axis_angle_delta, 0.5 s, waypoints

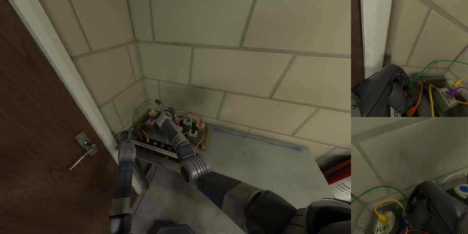R 788 23 84, 65 45 -61, 57 -82 0, 2, tips 18 34 107, 18 57 108, 7 45 64, -10 42 58, -22 41 52. L 623 209 64, 76 -34 -55, -42 -91 -3, 1, tips 17 -34 106, 19 -56 108, 7 -44 65, -10 -42 58, -22 -41 52. Base. Camera 118 -6 624, 75 -6 -66, -8 -100 0

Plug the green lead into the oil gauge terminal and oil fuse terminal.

right position: -0.2 -0.1 -0.1; rotation: -0.20 0.85 0.50 0.1; gripper: 0.1; thumb: 0.0 0.4 -0.1; index: 0.0 -0.3 -0.2; middle: 0.0 0.0 0.0; ring: 0.0 -0.1 0.0; little: 0.1 -0.1 0.1
left position: -0.3 0.2 -0.6; gripper: 0.0; thumb: 0.1 -0.4 -0.1; index: 0.1 0.4 -0.2; middle: 0.0 0.0 0.1; ring: 0.0 0.0 0.0; little: 0.0 0.0 0.0
